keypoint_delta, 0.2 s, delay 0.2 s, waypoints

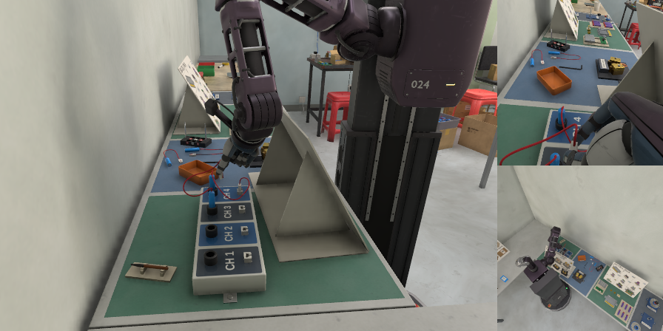R -58 310 668, -52 86 3, 25 12 96, 1, tips 13 30 104, 13 50 105, 6 38 53, -8 36 47, -18 35 43. Base. Camera 460, 0 41 91, 100 0 0

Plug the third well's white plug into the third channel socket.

R494534518576531493565526486t501511497i502489496m500500500r500500500l501499501 B500500500
